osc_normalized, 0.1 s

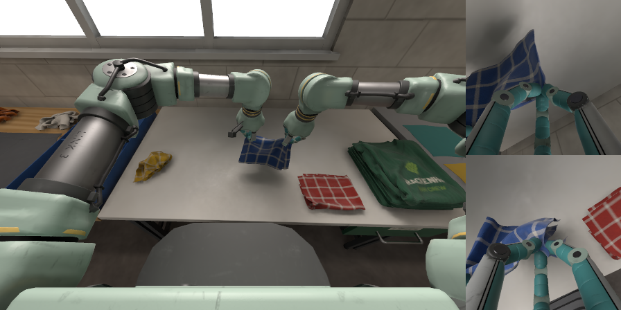R 540 -218 1016, 28 -2 -96, -91 -34 -26, 2, tips 0 -11 146, 3 4 147, -11 2 144. L 570 -62 1018, 32 -2 -95, 23 97 5, 1, tips 0 5 148, 9 -6 147, -7 -6 147. Base. Head 0 49. Camera 105 -2 1429, 66 0 -75, 0 -100 0

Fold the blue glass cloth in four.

[0.017, -0.014, -0.001, -0.013, -0.007, 0.050, 0.70, 0.000, 0.000, 0.000, 0.000, 0.000, 0.000, 0.000, 0.000, 0.000, -0.009, -0.008, -0.001, -0.005, -0.009, 0.042, 0.56, 0.000, 0.000, 0.000, 0.000, 0.000, 0.000, 0.000, 0.000, 0.000, 0.000, 0.000, 0.000, 0.000, 0.000]
